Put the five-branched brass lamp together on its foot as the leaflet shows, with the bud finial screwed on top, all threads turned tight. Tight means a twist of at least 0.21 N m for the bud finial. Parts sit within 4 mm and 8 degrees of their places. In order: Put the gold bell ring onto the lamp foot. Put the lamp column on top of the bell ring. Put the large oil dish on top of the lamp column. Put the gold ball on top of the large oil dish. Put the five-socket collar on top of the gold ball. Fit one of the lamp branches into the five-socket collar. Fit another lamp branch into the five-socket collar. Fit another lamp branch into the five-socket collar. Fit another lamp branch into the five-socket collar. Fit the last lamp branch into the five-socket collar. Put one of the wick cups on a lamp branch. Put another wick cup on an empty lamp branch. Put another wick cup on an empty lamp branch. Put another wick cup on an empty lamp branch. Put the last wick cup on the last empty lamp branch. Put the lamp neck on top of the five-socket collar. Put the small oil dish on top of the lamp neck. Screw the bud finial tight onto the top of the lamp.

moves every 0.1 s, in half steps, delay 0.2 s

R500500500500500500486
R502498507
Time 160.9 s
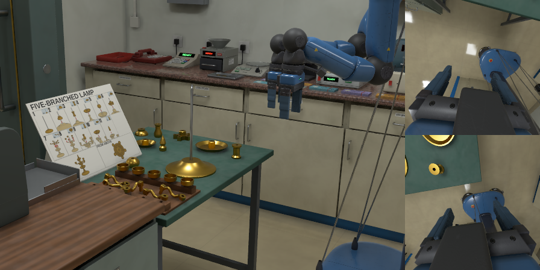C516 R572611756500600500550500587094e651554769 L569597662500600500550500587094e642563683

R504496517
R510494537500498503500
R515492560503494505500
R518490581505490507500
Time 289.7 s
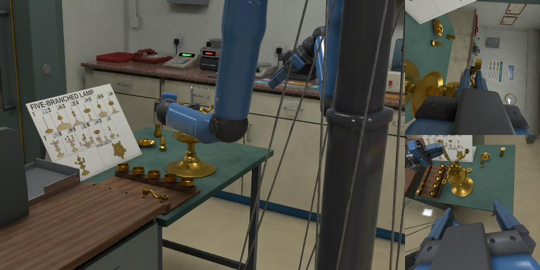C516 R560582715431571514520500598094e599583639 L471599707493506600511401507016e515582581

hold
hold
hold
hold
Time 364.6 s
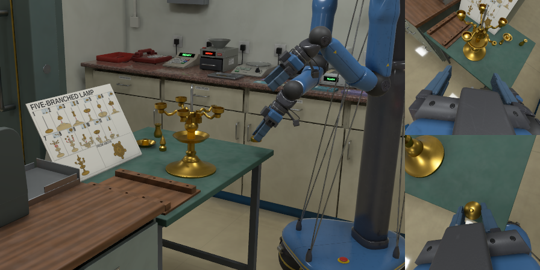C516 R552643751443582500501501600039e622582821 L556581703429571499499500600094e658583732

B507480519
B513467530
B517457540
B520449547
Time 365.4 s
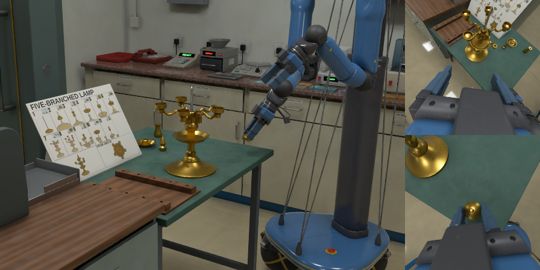C516 R542643756444582489482501598039e595582839 L555581710431571486481500598094e649583759

B517457541
B513466532
B508478521
B503490510
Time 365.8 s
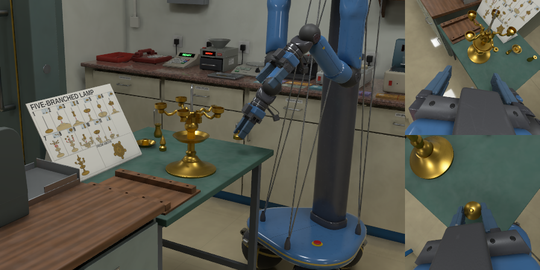C516 R534643758446582482469501595039e577582847 L553581714433571477467500595094e640583775

hold
hold
hold
hold
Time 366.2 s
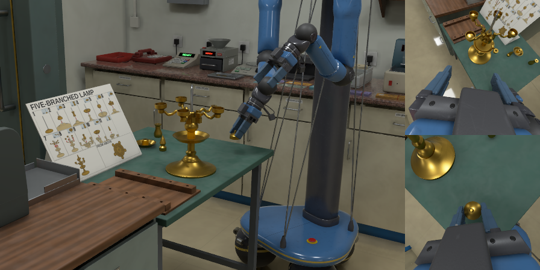C516 R533643758446582480466501594039e574582847 L553581714434571475465500594094e639583777

hold
hold
hold
hold
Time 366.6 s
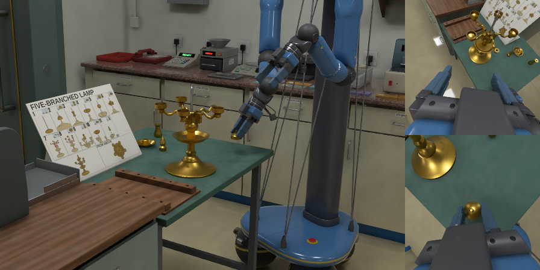C516 R533643758446582480466501594039e574582848 L553581714434571475465500594094e639583777

B500499501
B502493507
B507480518
B512466531
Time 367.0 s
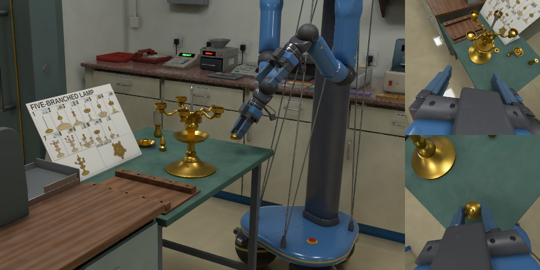C516 R534643757446582480466500594039e573582848 L553581714434571475465500593094e638583778

B516456542
B519450548
B520449548
B518453545
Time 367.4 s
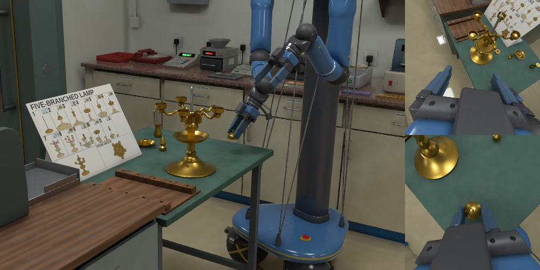C516 R528643758448582475456500590039e556582853 L552581717437571468455500589094e629583791

B513463536
B508476524
B504490511
hold
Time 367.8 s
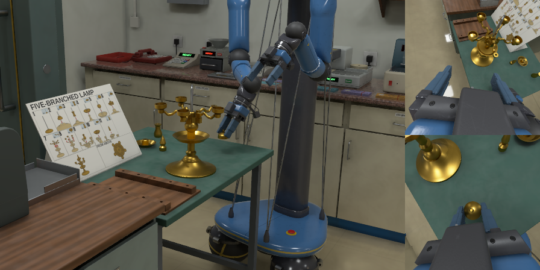C516 R520643759453582468446501584039e539582856 L549581721442571460444501583094e618583802

B500500501
B500498502
B501497502
B501496503
